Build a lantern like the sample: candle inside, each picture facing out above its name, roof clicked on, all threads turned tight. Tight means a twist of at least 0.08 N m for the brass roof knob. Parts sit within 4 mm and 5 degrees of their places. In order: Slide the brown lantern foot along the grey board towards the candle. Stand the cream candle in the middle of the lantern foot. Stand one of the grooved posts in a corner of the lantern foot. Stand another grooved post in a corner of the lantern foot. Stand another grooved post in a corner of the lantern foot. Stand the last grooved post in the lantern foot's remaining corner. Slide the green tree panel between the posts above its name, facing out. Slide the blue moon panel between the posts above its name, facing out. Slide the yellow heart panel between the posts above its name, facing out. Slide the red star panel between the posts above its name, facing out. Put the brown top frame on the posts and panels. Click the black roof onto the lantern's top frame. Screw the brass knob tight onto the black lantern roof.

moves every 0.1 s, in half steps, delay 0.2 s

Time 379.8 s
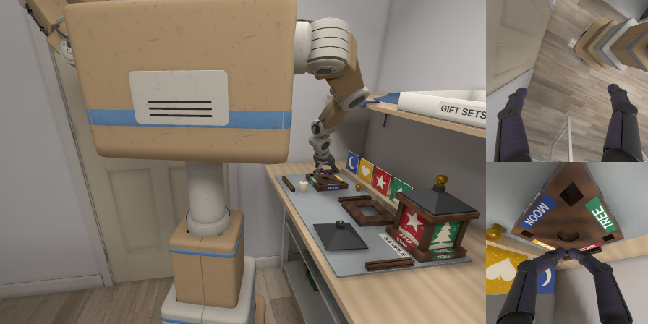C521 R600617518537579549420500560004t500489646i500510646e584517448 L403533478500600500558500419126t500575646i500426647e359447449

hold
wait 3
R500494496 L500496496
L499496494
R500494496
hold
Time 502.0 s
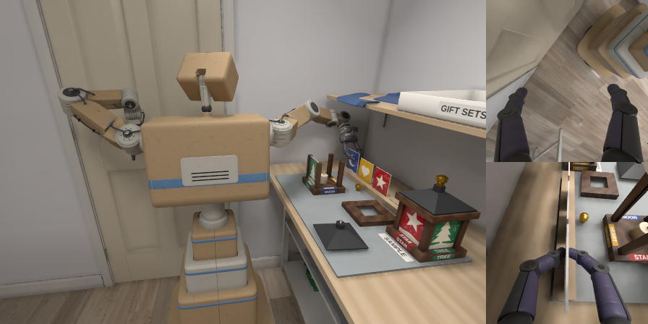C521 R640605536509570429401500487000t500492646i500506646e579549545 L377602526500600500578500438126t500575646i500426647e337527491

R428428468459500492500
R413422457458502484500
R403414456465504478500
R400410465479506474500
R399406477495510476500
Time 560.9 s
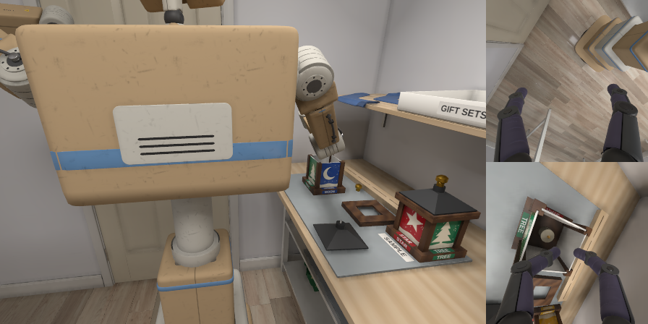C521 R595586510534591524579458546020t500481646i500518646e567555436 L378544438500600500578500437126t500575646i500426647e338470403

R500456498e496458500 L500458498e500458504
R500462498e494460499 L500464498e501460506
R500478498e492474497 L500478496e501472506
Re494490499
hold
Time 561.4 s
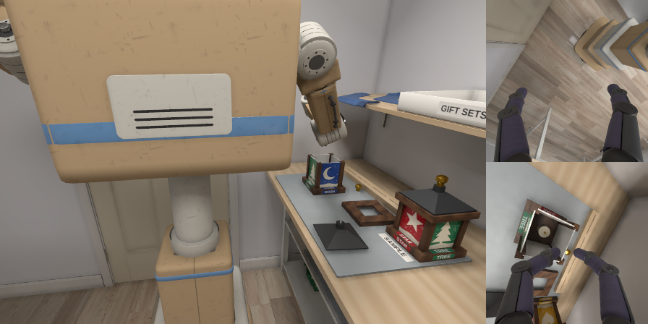C521 R595575510534591524579458546020t500481646i500518646e567544435 L378533438500600500578500437126t500575646i500426647e338458403

L500498498
R500496498
Rt500496500i500504500
R505502489504510504500t500484500i500516500
R512508477509524509500
R523520457516548518500
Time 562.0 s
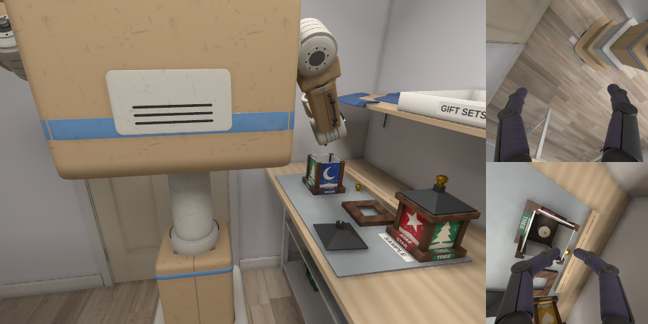C521 R595575510534591524579458546021t500481646i500518646e566543434 L378533438500600500578500437126t500575646i500426647e338457403

R534532440523570526500
R540542427525584529500
R543546419526592531500
R545552417525596527500
R543560415523598522500
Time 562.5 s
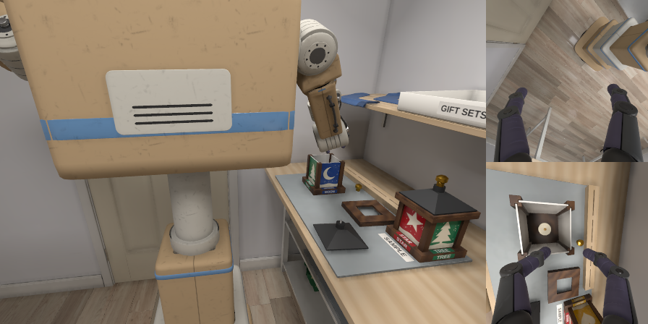C521 R601582499529593523596471498052t500465646i500534647e566547427 L378533438500600500578500437126t500575646i500426647e338457403

R541568415520600514500
R537574417519600506500
R533582420514596498500
R526586421511592493500
R519584436507574491500
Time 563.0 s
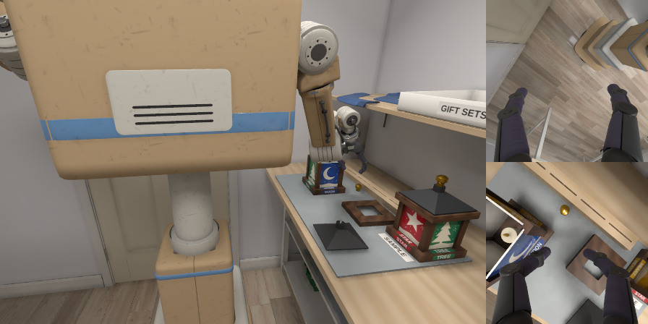C521 R612597480529594519568494427052t500465646i500534647e559554420 L378532438500600500578500437126t500575646i500426647e338457403

R511574455503552490500
R506552477501526492500
R501532492502510496500
R500514500
hold
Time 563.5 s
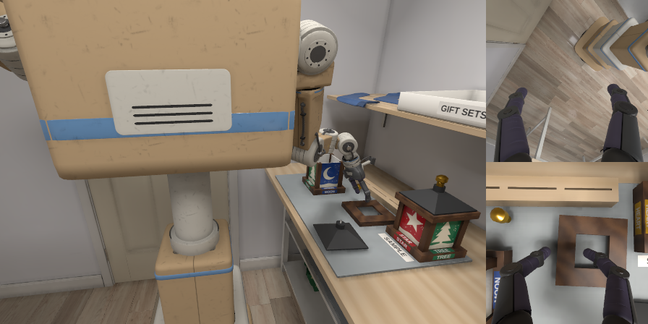C521 R618618463541591503508500400052t500465646i500534647e546556423 L378533438500600500578500437126t500575646i500426647e338457403

hold
hold
hold
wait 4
R500506500
R500514500
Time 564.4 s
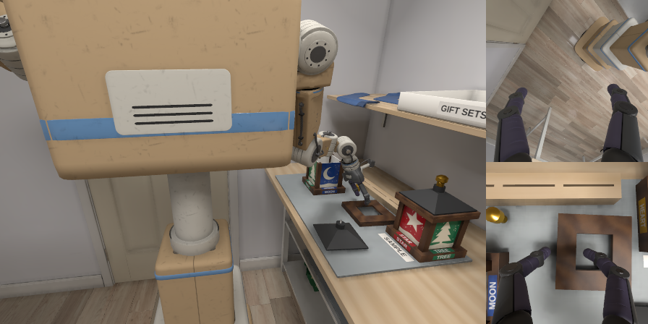C521 R618621463542591503507500400052t500465646i500534647e546556423 L378533438500600500578500437126t500575646i500426647e338457403

R500522500
R500524500
R500520498
R500512498
hold
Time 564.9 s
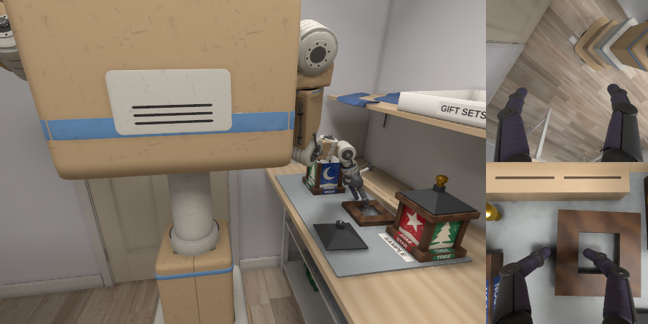C521 R618626463542591503507500400052t500465646i500534647e546555424 L378533438500600500578500437126t500575646i500426647e338457403

hold
hold
Rt500505500i500495500
hold
Rt500505500i500495500
Rt500505500i500495500
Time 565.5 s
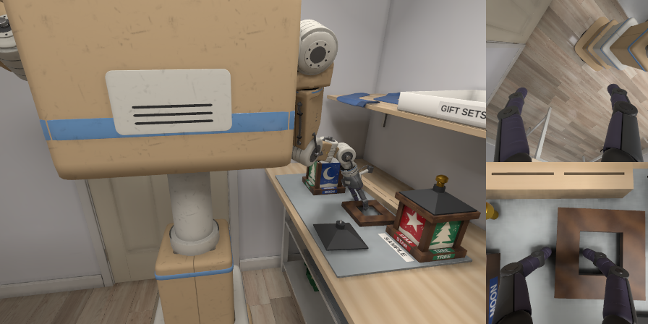C521 R618627463542591503507500400050t500466646i500533647e545555424 L378533438500600500578500437126t500575646i500426647e338457403

Rt500505500i500495500
Rt500505500i500495500
Rt500505500i500495500
Rt500501500i500498500
Rt500514495i500478492
Rt500528487i500459479
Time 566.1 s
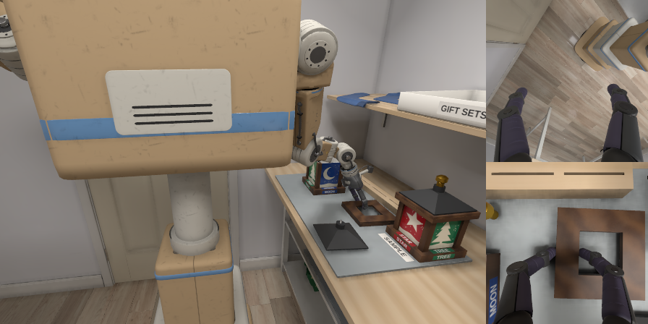C521 R618627463542591503507500400032t500476646i500525647e545555424 L378533438500600500578500437126t500575646i500426647e338457403

Rt500537479i500449466
Rt500536480i500450467
Rt500536480i500449466
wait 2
R502486498
R500472500
R497446508506494501500
R492420519512488503500e500506486
R486398536519476506500e504508483
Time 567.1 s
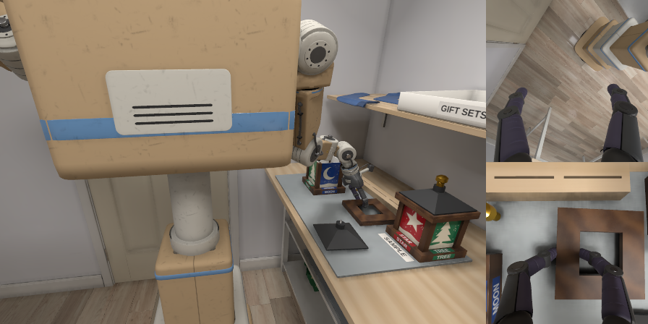C521 R618625463542591503507500400029t500478645i500524646e545555424 L378533438500600500578500437126t500575646i500426647e338457403

R478388553525462507500e511504487
R465386570525446507500
R454396575520432502500
R442408581512418497500
R431422582503406490500
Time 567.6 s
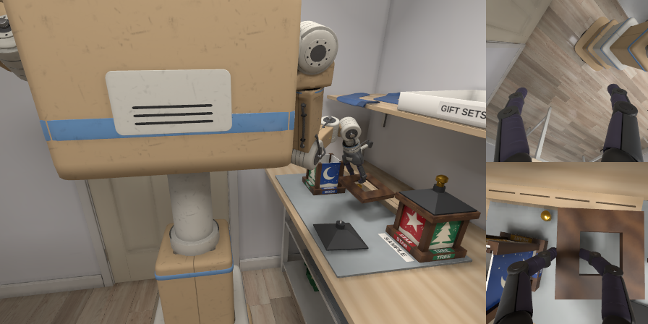C521 R613600475533590529532518407029t500478645i500524646e546557420 L378532438500600500578500437126t500575646i500426647e338457403

R422442579496398484500
R420460575492396483500
R419482571490402481500
R424498563490410481500
R441514547492430485500
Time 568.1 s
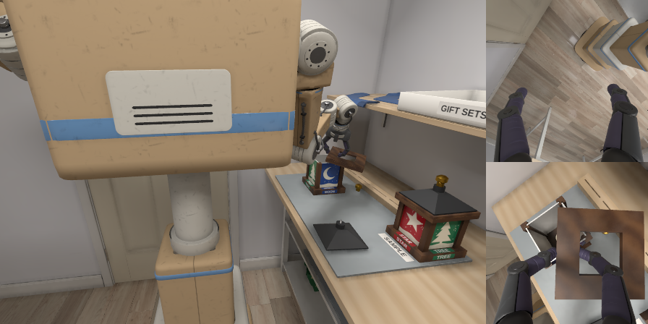C521 R596584494511587547587515453029t500478645i500524646e545554426 L378533438500600500578500437126t500575646i500426647e338457403

R461522528495454490500
R481524512499478494500
R494516503
R500508498
hold
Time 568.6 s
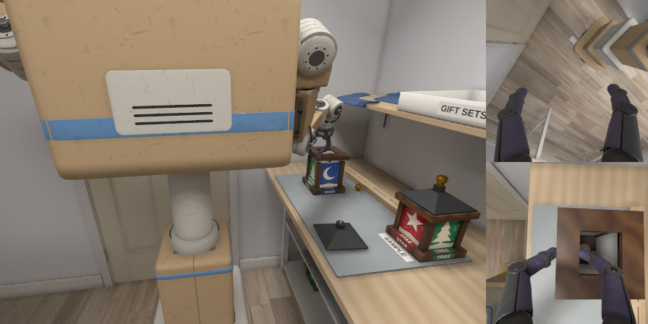C521 R581587507495591542599500512029t500478645i500524646e542551433 L378533438500600500578500437126t500575646i500426647e338457403

hold
hold
R500498496
R500500496500502498500
R500502496500502496500
R500504496
